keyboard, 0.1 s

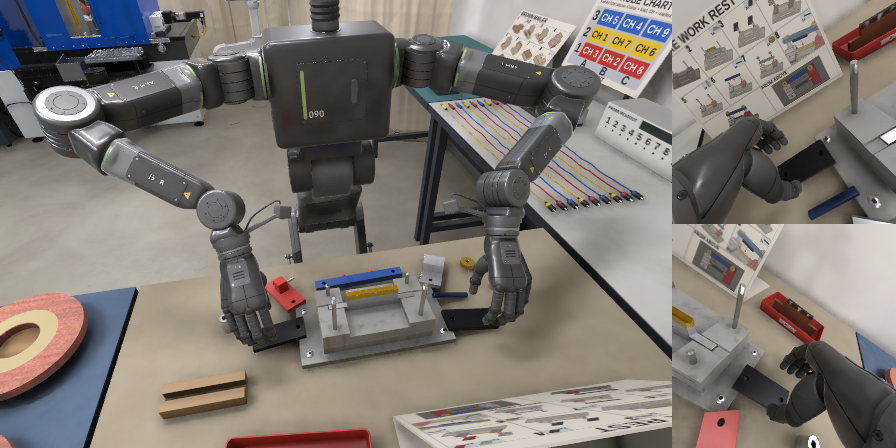R -145 571 422, 15 99 3, 21 0 -98, 55, tips 15 12 125, 21 82 126, 4 82 126, -13 83 122, -27 85 110. L 266 576 455, -14 99 -2, -14 0 99, 57, tips 15 -11 125, 21 -83 126, 4 -83 126, -13 -83 122, -28 -85 110. Base. Camera 638, -2 63 78, 100 3 0

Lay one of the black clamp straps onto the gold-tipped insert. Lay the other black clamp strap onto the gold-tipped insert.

R> w1
